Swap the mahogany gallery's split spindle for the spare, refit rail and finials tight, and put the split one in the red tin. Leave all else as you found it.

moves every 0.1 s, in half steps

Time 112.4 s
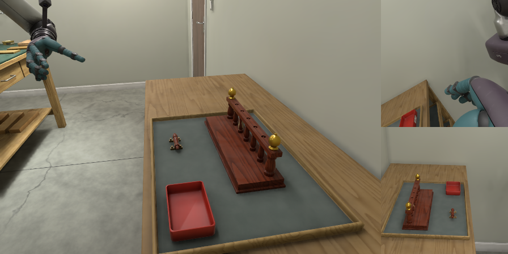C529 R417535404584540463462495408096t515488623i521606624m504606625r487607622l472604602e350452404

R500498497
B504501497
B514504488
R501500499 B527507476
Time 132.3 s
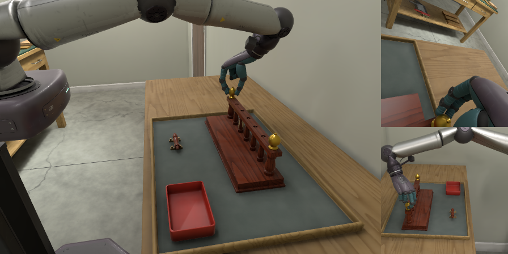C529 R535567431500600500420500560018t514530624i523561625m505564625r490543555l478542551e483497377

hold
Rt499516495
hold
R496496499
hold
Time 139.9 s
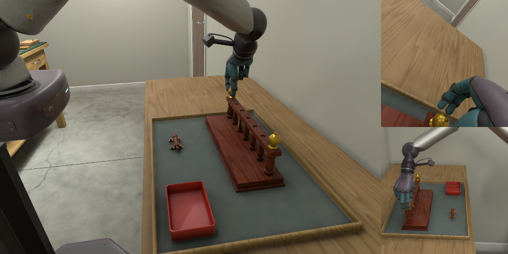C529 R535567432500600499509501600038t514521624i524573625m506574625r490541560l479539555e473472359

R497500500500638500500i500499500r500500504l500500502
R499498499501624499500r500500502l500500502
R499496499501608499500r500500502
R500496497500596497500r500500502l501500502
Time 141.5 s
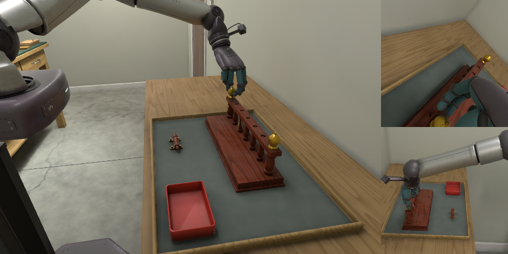C529 R536566432501600501536501407032t515524624i524570625m506570625r490540566l478539559e439489444

R494500497499600501500t501507499i500497499m500496499r500500499
R494498497499556501500t500501500i500497500m500498500r500500501
R493498499499522501500t500505500i500491500m500496500
Rt500497501
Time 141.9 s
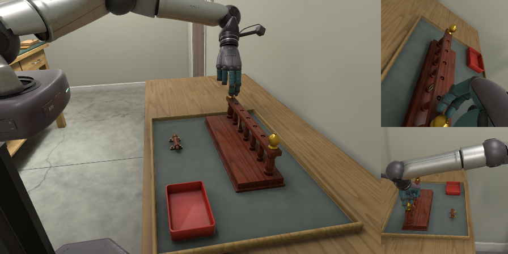C529 R536567432501600500492500400024t515527624i524566625m506567625r490540566l478539559e450497439

Ri500496500m500496500
R499500499501494501500i500501500m500496500
R497500500501458501500m500496500
R497498500500412500500t500511498i499496499m500498499r500500498
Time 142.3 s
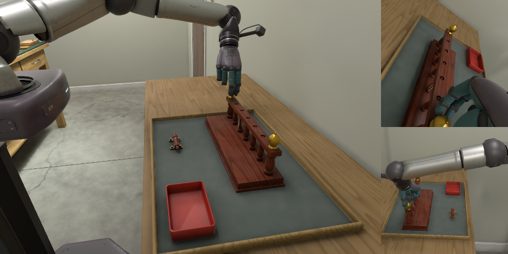C529 R536567432500600501497501400024t515524625i524563625m506563625r490540567l478539559e449496440

R497496500500378500500t501521495i499490498m500494497r500500497l501501498e396428539
R497496500499362499500t502526491i498487496m500490495r500500497l501501497
R497496497499358499500t502523492m500489495r500500497
R496496496500360497500t502524491i498486495m500487495r500500497l501500498
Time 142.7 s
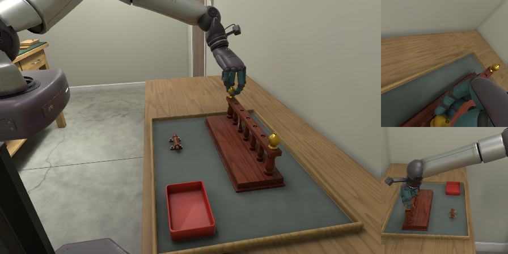C529 R535567433499600501566501425017t516530624i524561625m506563625r490540563l479540557e433482444

R494498494500368497500r500500497l500500498
R494498494500376497500r500500497l500500498
R494498494500388497500r500500497l500500498
R496498496500400497500
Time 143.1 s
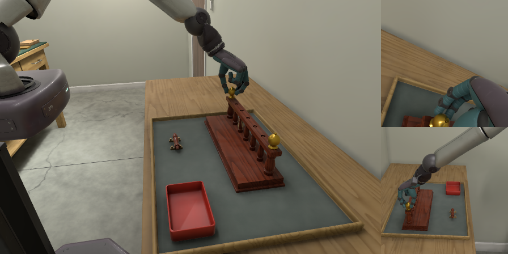C529 R535567433499600500599501490017t517530624i525561625m506562625r490540559l479540554e439460425

R496498496501410499500r500501498l500501498e592440320
R496498496501414499500
R496498496500414500500e588492313
R496496493500412500500t500523492r500501499l500501499e582514318
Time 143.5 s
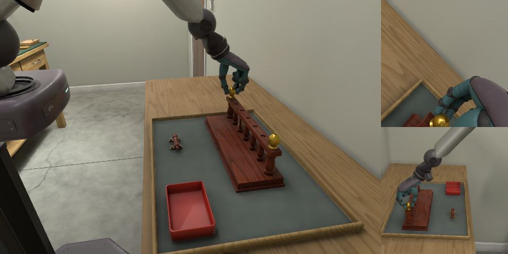C529 R535567433500600499591500541017t517530624i525561625m506563625r490541558l478541552e453452395

R496496493501410501500e574536330
R497498494504398501500e577562333
R498496493504382501500t500523492r499501499
R500496492504368501500
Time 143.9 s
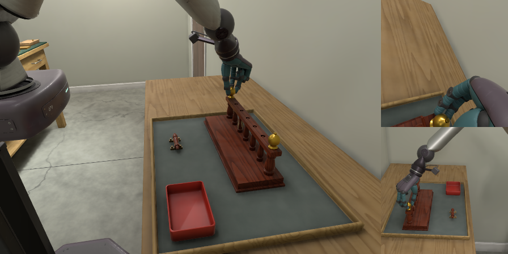C529 R534567433500600499553501585017t516530624i525560625m506563625r490542557l478542551e466460368

R500496492503360500500
R501496490503358500500
R501496490501360501500
R501496490501360501500
